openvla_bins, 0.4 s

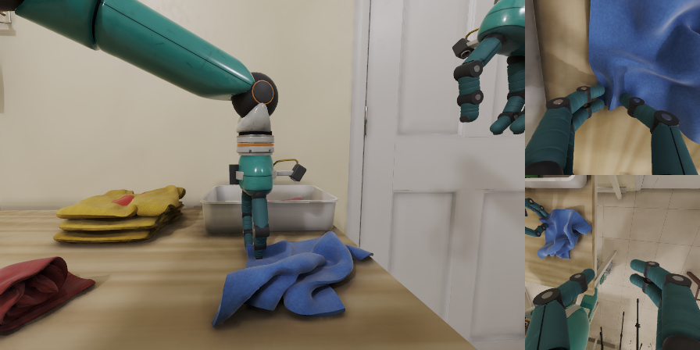R 303 -78 300, -20 97 10, 96 18 20, 50, tips 0 -34 146, 12 33 147, -12 33 147. L -9 114 371, 1 99 10, 17 10 -98, 20, tips 0 18 145, 12 -19 146, -12 -19 147. Base. Head 0 6. Camera 950, 0 -99 -10

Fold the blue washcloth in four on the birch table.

128 128 128 128 128 128 102 128 128 128 128 128 128 128 128 128 128 127 128 128 128 128 0 128 115 123 128 138 124 128 138 124 128 128 128 128 128
